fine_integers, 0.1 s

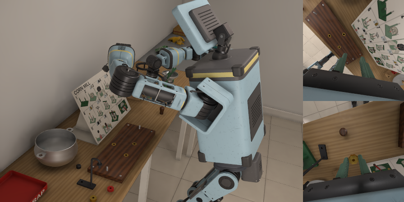R 481 -175 115, 0 1 -100, -11 99 1, 29. L 475 178 278, 1 0 -100, 76 -65 1, 39. Base. Camera -292 1436 1020, 38 -80 -47, -88 -47 10
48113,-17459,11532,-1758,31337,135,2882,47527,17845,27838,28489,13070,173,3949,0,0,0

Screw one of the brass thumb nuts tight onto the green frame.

48146,-17368,11549,-1759,31342,114,45,47564,17951,27806,28480,13067,158,3949,-91,-1013,-1
